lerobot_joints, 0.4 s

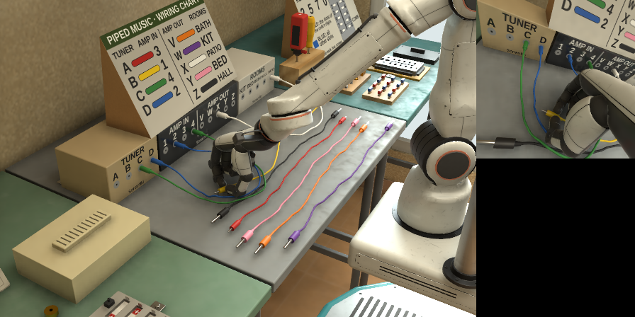R joints -34 -4 137 -68 34 100, 492 206 -4, 7 17 -98, 93 -38 0, 0, tips 25 52 153, 26 78 156, 9 62 93, -14 57 82, -30 58 75. Torso joints 317. Base. Camera -146 1181 800, 45 -73 -52, -85 -53 0
{"j1.pos": -34.2, "j2.pos": -3.8, "j3.pos": 137.2, "j4.pos": -67.7, "j5.pos": 34.0, "j6.pos": 99.9, "grip.pos": 0, "thumb_x.pos": 24.7, "thumb_y.pos": 52.2, "thumb_z.pos": 153.4, "index_x.pos": 26.2, "index_y.pos": 78.5, "index_z.pos": 155.8, "middle_x.pos": 9.4, "middle_y.pos": 61.9, "middle_z.pos": 92.8, "ring_x.pos": -14.0, "ring_y.pos": 57.5, "ring_z.pos": 82.5, "little_x.pos": -30.2, "little_y.pos": 57.6, "little_z.pos": 74.6, "t1.pos": 316.7, "forward.pos": 0.0, "left.pos": 0.0, "turn_left.pos": 0.0}

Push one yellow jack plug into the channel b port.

{"j1.pos": -36.0, "j2.pos": -8.8, "j3.pos": 133.7, "j4.pos": -59.6, "j5.pos": 42.0, "j6.pos": 87.6, "grip.pos": 0, "thumb_x.pos": 25.6, "thumb_y.pos": 64.7, "thumb_z.pos": 148.7, "index_x.pos": 28.2, "index_y.pos": 66.5, "index_z.pos": 150.0, "middle_x.pos": 9.4, "middle_y.pos": 64.2, "middle_z.pos": 89.4, "ring_x.pos": -14.1, "ring_y.pos": 60.4, "ring_z.pos": 79.9, "little_x.pos": -30.7, "little_y.pos": 59.4, "little_z.pos": 72.1, "t1.pos": 316.7, "forward.pos": -0.2, "left.pos": 0.0, "turn_left.pos": 0.0}
